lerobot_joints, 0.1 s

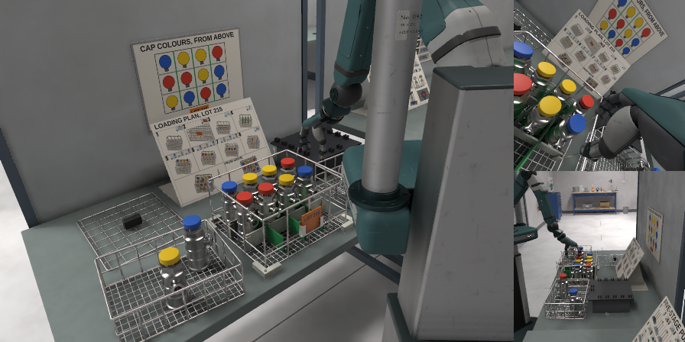R joints -29 32 133 -24 -5, 456 234 971, 6 -3 -100, 84 54 3, 59, tips 15 10 124, 24 84 125, 7 84 125. Torso joints 757. Base. Camera -559 307 1443, 88 9 -46, 7 -100 -6
{"j1.pos": -29.0, "j2.pos": 31.9, "j3.pos": 133.1, "j4.pos": -24.0, "j5.pos": -4.7, "grip.pos": 61, "thumb_x.pos": 15.2, "thumb_y.pos": 9.8, "thumb_z.pos": 124.4, "index_x.pos": 23.5, "index_y.pos": 83.6, "index_z.pos": 125.0, "middle_x.pos": 6.6, "middle_y.pos": 83.6, "middle_z.pos": 125.4, "t1.pos": 756.7, "forward.pos": 0.0, "left.pos": 0.0, "turn_left.pos": 0.0}

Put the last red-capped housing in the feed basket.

{"j1.pos": -21.7, "j2.pos": 31.7, "j3.pos": 133.8, "j4.pos": -24.6, "j5.pos": 2.6, "grip.pos": 61, "thumb_x.pos": 15.1, "thumb_y.pos": 9.9, "thumb_z.pos": 124.4, "index_x.pos": 23.6, "index_y.pos": 83.6, "index_z.pos": 124.9, "middle_x.pos": 6.5, "middle_y.pos": 83.7, "middle_z.pos": 125.4, "t1.pos": 756.7, "forward.pos": 0.0, "left.pos": 0.0, "turn_left.pos": 0.0}
